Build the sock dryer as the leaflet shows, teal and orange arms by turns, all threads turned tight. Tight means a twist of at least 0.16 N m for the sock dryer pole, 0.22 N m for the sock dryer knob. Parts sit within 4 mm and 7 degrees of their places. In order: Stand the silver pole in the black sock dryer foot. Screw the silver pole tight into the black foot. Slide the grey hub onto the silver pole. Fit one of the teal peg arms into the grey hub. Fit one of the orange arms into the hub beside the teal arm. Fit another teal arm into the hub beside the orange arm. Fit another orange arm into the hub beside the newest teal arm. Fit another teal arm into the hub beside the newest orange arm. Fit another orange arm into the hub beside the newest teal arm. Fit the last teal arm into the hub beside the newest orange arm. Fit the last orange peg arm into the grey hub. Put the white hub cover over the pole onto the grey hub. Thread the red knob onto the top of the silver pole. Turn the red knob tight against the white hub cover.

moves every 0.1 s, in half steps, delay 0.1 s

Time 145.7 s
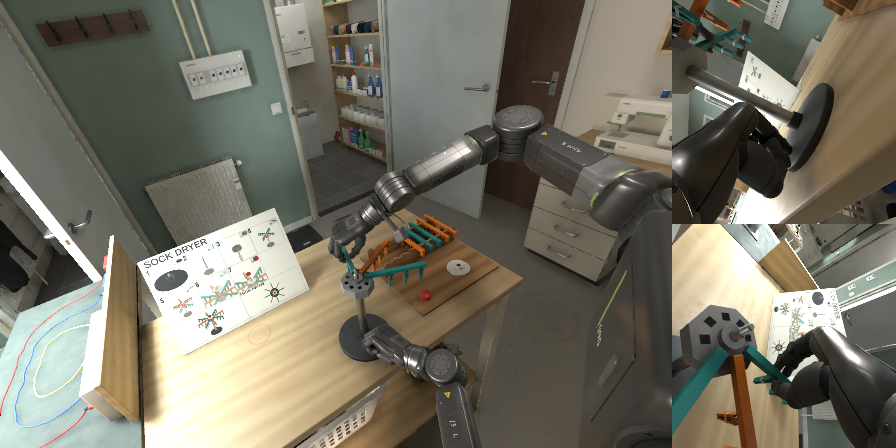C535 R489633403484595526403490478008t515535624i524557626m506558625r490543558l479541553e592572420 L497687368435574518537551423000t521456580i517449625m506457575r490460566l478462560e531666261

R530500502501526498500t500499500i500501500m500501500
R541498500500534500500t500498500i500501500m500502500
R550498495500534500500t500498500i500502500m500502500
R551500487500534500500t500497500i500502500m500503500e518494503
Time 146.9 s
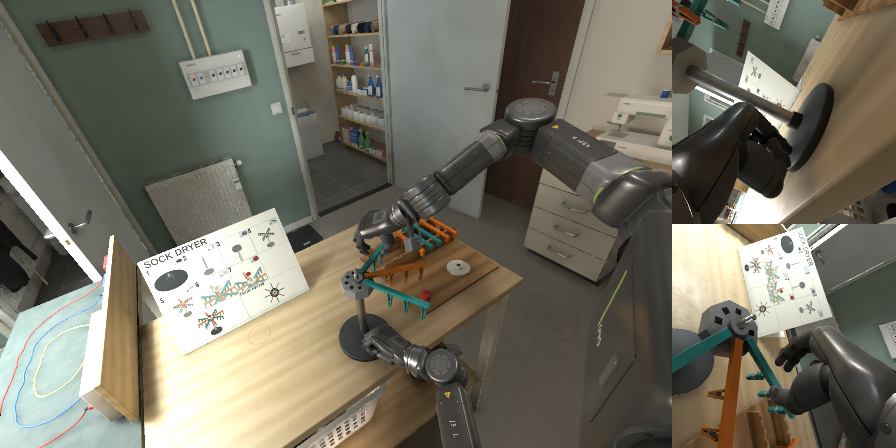C535 R507627401498595530403490524026t515526624i524567626m507567625r491539564l478540558e599569421 L497687368436574519537551423000t521456580i517449625m506457575r490460566l478462560e531666261

R550484588498468499500r500501502l501499501e610518512
R558500598498464499500l501499501e614530507
R558506600499462497500e600530501
R555514597499462497500e580530497
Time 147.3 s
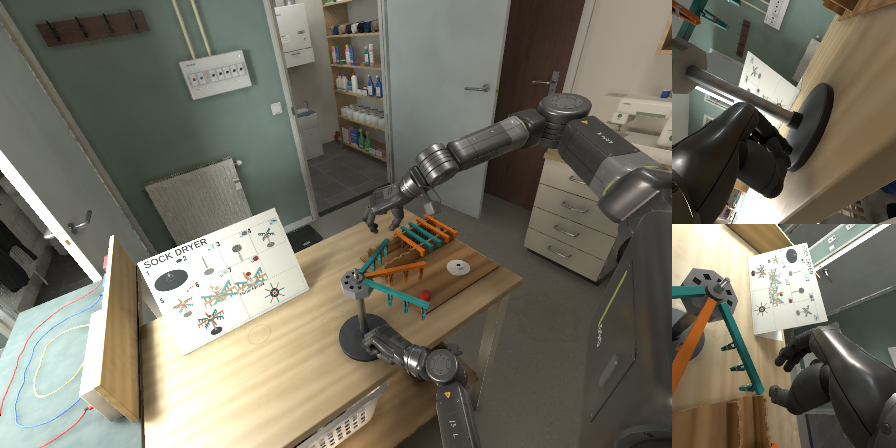C535 R516622417493596528400491504026t515526624i524567626m507567625r491540566l479539559e619571423 L497687368435574518537551423000t521456580i517449625m506457575r490460566l478462560e531666261

R553526596499462497500
R552542592498464499500
R548554587498466499500
R543568579499468497500
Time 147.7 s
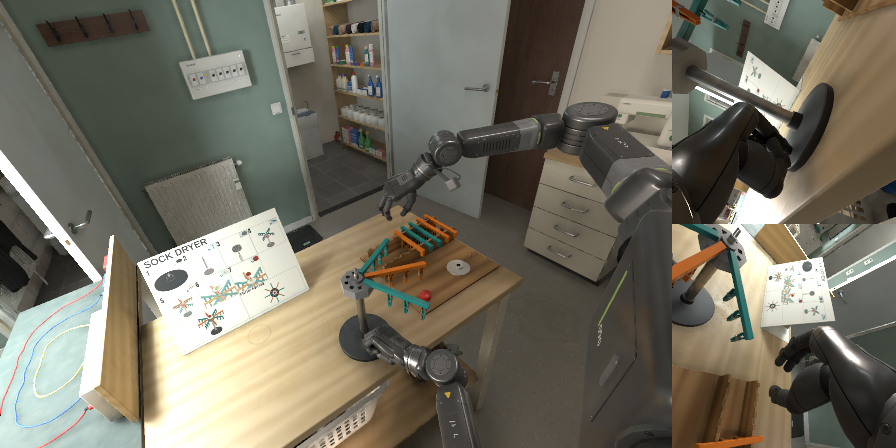C535 R527627436487596524403492479026t515526624i524567626m507567625r491540566l479539559e633577422 L497687368435574518537551423000t521456580i517449625m506457575r490460566l478462560e531666261

R540578571501470498500
R534586562500474500500
R532592557500476500500
R527598550501480498500e469534506
